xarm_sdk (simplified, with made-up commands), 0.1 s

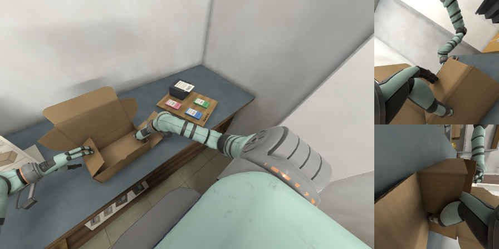R 515 -133 22, 67 3 -74, -2 100 2, 0, tips 13 35 104, 18 44 105, 2 44 105. L 493 98 97, 14 -58 -80, 5 81 -58, 67, tips 13 0 104, 18 -78 106, 4 -81 105. Base. Camera 100 -51 591, 43 -45 -79, -66 -75 7
right.set_servo_cartesian([515.5, -132.6, 21.7, 178.4, 42.3, -179.9])
right.set_gripper_position(0)
right.move_thumb(12.5, 35.1, 104.0)
right.move_index(17.5, 44.1, 104.7)
right.move_middle(2.4, 44.1, 105.1)
left.set_servo_cartesian([492.6, 97.6, 97.2, -144.0, 7.9, -177.6])
left.set_gripper_position(704)
left.move_thumb(12.6, 0.1, 104.5)
left.move_index(17.9, -78.1, 105.7)
left.move_middle(3.6, -80.5, 104.9)
base.move(0.0, 0.0, 0.0)

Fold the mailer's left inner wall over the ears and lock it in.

right.set_servo_cartesian([515.7, -133.3, 17.2, 178.3, 42.3, -180.1])
right.move_thumb(22.2, 70.6, 80.2)
right.move_index(15.7, 22.2, 92.0)
right.move_middle(4.6, 31.0, 98.0)
left.set_servo_cartesian([493.7, 85.2, 78.3, -146.9, 7.8, -177.5])
left.set_gripper_position(700)
left.move_thumb(12.7, -0.8, 104.4)
left.move_index(17.9, -79.1, 104.7)
left.move_middle(3.6, -78.6, 104.9)
base.move(0.0, -0.2, 0.0)
